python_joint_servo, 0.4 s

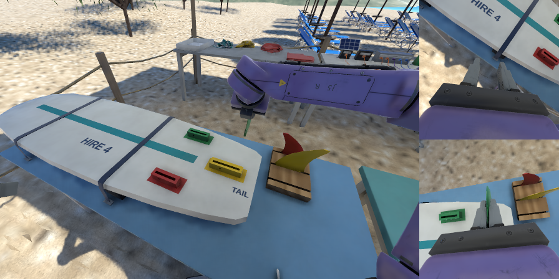R joints 144 37 59 106 60 102 58, 548 -199 301, 56 -32 -77, -50 -87 0, 9. L joints 126 114 102 136 62 114 -19, 350 411 288, 64 -5 -77, -8 -100 0, 40. Torso joints 596. Base. Head -7 42. Camera 133 -10 578, 73 -9 -67, -12 -99 0
right.servo_j([2.518, 0.637, 1.035, 1.850, 1.040, 1.777, 1.004])
right.gripper.move(0.009)
left.servo_j([2.193, 1.997, 1.779, 2.382, 1.083, 1.996, -0.324])
left.gripper.move(0.040)
torso.move(0.596)
base.move(0.000, 0.000, 0.000)
head.move(-0.125, 0.740)

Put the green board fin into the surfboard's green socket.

right.servo_j([2.429, 0.684, 1.122, 1.828, 1.103, 1.556, 0.791])
right.gripper.move(0.000)
